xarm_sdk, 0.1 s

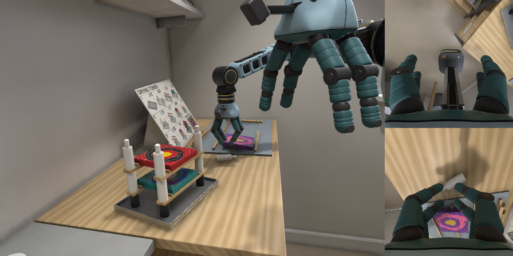R 337 -503 82, -1 1 -100, 70 -72 -1, 20, tips 18 -18 131, 19 18 131, -19 18 131, -19 -18 131. L 497 40 303, 0 0 -100, 0 -100 0, 112, tips 19 66 131, 19 -66 131, -19 -66 131, -19 66 131. Base. Camera 739 294 372, -31 -91 -26, -94 34 -6
right.set_servo_cartesian([336.6, -502.9, 82.3, -179.2, 0.2, 44.0])
right.set_gripper_position(150)
right.move_thumb(18.3, -17.6, 130.9)
right.move_index(18.6, 18.3, 131.3)
right.move_middle(-18.6, 18.0, 130.9)
right.move_ring(-18.6, -17.7, 130.8)
left.set_servo_cartesian([497.4, 40.4, 302.8, -179.9, 0.1, 0.0])
left.set_gripper_position(850)
left.move_thumb(18.6, 66.1, 131.0)
left.move_index(18.6, -66.1, 131.0)
left.move_middle(-18.6, -66.1, 131.0)
left.move_ring(-18.6, 66.2, 131.0)
base.move(0.0, 0.0, 0.0)

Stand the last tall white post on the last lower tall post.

right.set_servo_cartesian([330.0, -500.1, 85.4, -179.6, 0.2, 22.1])
right.set_gripper_position(151)
right.move_thumb(18.3, -17.8, 130.9)
right.move_index(18.6, 18.2, 131.4)
right.move_middle(-18.6, 18.4, 130.8)
right.move_ring(-18.6, -18.3, 130.7)
left.set_servo_cartesian([497.5, 40.3, 302.8, -179.9, 0.1, 0.0])
base.move(0.1, -0.1, 0.0)
